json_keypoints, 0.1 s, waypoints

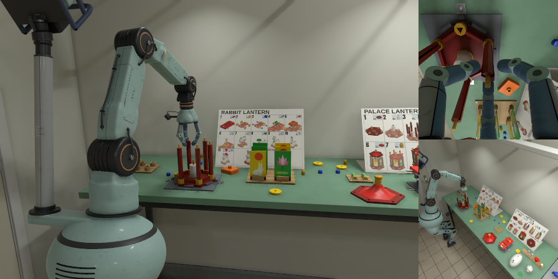R 431 -87 960, 0 0 -100, 88 -48 0, 28, tips 0 -22 146, 20 12 146, -18 10 147. Base. Camera -892 -522 1274, 95 24 -21, 24 -97 -4
{"arm": {"points": [431.3, -87.1, 1080.0, 409.8, -75.7, 960.0, 452.1, -98.5, 960.0], "thumb": [0.0, -22.1, 146.3], "index": [20.2, 11.6, 146.4], "middle": [-17.9, 10.4, 146.6]}, "base": [0.0, 0.0, 0.000]}

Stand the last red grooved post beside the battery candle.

{"arm": {"points": [431.2, -87.1, 1092.0, 402.2, -71.6, 972.0, 459.7, -102.6, 971.9], "thumb": [0.0, -30.4, 146.2], "index": [26.2, 15.0, 146.2], "middle": [-26.5, 15.5, 146.5]}, "base": [0.1, 0.5, 0.001]}
